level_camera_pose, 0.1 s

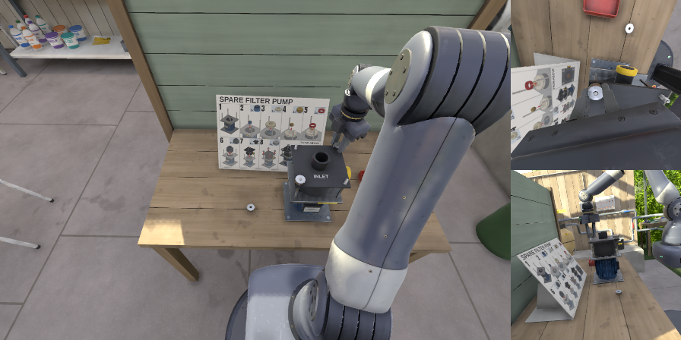R 262 546 494, -2 100 -1, 40 0 -92, 25. Base. Camera 799, 0 81 59, 100 0 0
R565636373498600499540500408025 B500500500

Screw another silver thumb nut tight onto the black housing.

R566636374500600498491498400000
